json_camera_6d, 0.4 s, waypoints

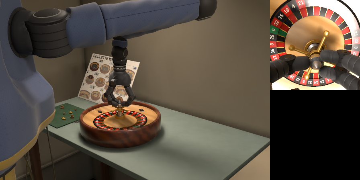R -73 75 1659, 0 95 32, -90 -14 40, 14, tips 0 -19 158, 15 17 160, -15 17 160. Base. Camera 716, -3 -95 -31
{"arm": {"position": [-0.073, 0.075, 1.659], "rotation": [-0.426, 0.290, -0.857, -0.905, -0.141, 0.402], "gripper": 0.014, "thumb": [0.000, -0.019, 0.158], "index": [0.015, 0.017, 0.160], "middle": [-0.015, 0.017, 0.160]}, "base": [0.000, 0.000, 0.000]}

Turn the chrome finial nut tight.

{"arm": {"position": [-0.073, 0.075, 1.658], "rotation": [-0.924, 0.142, -0.354, -0.381, -0.306, 0.872], "gripper": 0.001, "thumb": [0.000, -0.008, 0.152], "index": [0.015, 0.008, 0.155], "middle": [-0.015, 0.008, 0.155]}, "base": [0.000, 0.000, 0.000]}
